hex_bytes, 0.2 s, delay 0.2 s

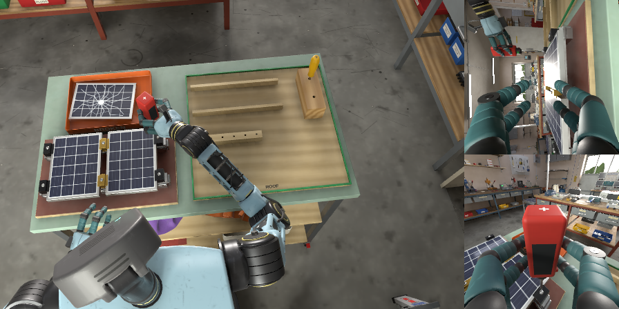R -251 999 651, -71 27 65, 67 -2 74, 34, tips 19 -24 129, 19 27 131, -19 26 131, -19 -24 130. L -394 1123 362, 26 14 96, -3 99 -14, 36, tips 19 26 131, 19 -26 131, -19 -26 131, -19 27 131. Base. Camera 2145, 1 89 45, 100 -1 0

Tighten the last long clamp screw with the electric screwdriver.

800800800800800800D30800800800800800800800800800800800800800800800800800800AE0800800800800800800800800800800800800800800800
